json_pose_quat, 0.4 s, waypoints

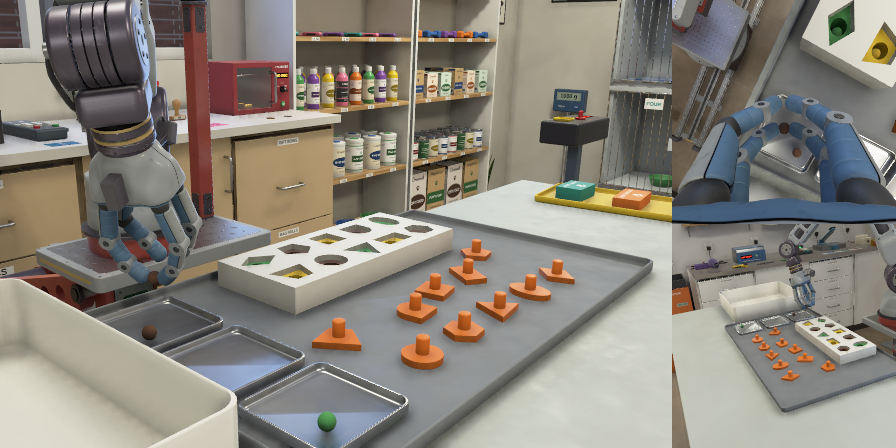R 647 -183 73, -16 30 -94, 87 48 0, 3, tips 18 -9 146, 18 10 146, -18 13 148, -18 -13 148. Base. Camera 1270 -583 318, -64 72 -27, 74 67 1
{"arm": {"position": [0.647, -0.183, 0.073], "rotation": [0.148, -0.500, -0.849, -0.088], "gripper": 0.003, "thumb": [0.018, -0.009, 0.146], "index": [0.018, 0.010, 0.146], "middle": [-0.018, 0.013, 0.148], "ring": [-0.018, -0.013, 0.148]}, "base": [0.000, 0.000, 0.000]}

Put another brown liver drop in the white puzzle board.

{"arm": {"position": [0.648, -0.084, 0.076], "rotation": [0.149, -0.500, -0.849, -0.090], "thumb": [0.018, -0.009, 0.147], "index": [0.018, 0.009, 0.147], "middle": [-0.018, 0.003, 0.144], "ring": [-0.018, -0.003, 0.144]}}
